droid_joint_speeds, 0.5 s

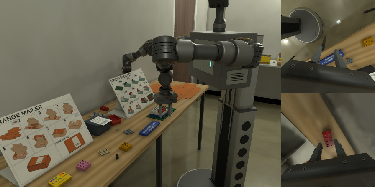R joints 81 64 -120 47 -58 22 59, 429 -725 58, 0 0 -100, 36 -93 0, 39. L joints 97 2 -111 121 -68 -5 116, 367 45 151, 0 0 -100, 100 -2 0, 39. Torso joints 763. Base. Camera 738 1032 633, -22 -92 -32, -97 24 -3

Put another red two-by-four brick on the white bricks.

[-0.17, -0.09, 0.01, -0.16, 0.12, 0.09, 0.02, 0.64, 0.00, 0.00, 0.00, 0.00, 0.00, 0.00, 0.00, 0.64, 0.000, 0.000, 0.000, 0.000]
